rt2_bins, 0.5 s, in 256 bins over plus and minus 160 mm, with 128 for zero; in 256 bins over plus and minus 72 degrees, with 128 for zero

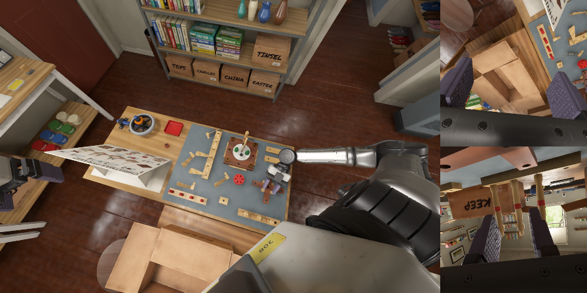R 136 -272 108, -37 78 -50, -90 -43 0, 39. L 475 287 502, 0 0 -100, 0 -100 0, 94. Base. Head -35 68. Camera 207 -33 834, 31 -22 -93, -57 -82 0

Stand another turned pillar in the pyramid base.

0 68 168 127 128 128 126 151 128 128 128 128 128 128 0 128 128 128 128 128
